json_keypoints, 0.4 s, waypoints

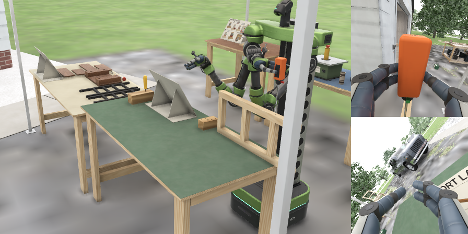R 535 -336 1168, 97 22 -7, 11 -70 -71, 12, tips 0 -15 146, 12 14 147, -12 14 147. L 514 416 1302, -9 99 -12, 100 9 1, 35, tips 0 28 145, 12 -24 145, -12 -24 145. Base. Camera 1955 1692 1815, -51 -77 -38, -84 55 0
{"right": {"points": [418.1, -362.3, 1175.9, 533.4, -325.2, 1179.6, 536.8, -347.7, 1156.6], "thumb": [0.0, -15.2, 145.6], "index": [11.5, 14.3, 146.7], "middle": [-11.5, 14.2, 146.7]}, "left": {"points": [524.3, 297.6, 1316.3, 541.2, 418.7, 1301.8, 486.3, 413.7, 1301.3], "thumb": [0.0, 27.9, 145.2], "index": [11.5, -24.3, 145.4], "middle": [-11.5, -24.4, 145.0]}, "base": [0.0, 0.0, 0.000]}

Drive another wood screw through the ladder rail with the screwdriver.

{"right": {"points": [418.0, -362.2, 1175.9, 533.2, -325.0, 1179.9, 536.7, -347.8, 1156.6], "thumb": [0.0, -15.3, 145.6], "index": [11.5, 14.8, 146.8], "middle": [-11.5, 14.7, 147.1]}, "left": {"points": [525.0, 301.2, 1306.6, 534.6, 421.7, 1292.1, 494.3, 418.0, 1291.7], "thumb": [0.0, -8.0, 129.3], "index": [11.5, 4.2, 132.9], "middle": [-11.5, 4.1, 132.6]}, "base": [0.1, 0.3, 0.000]}
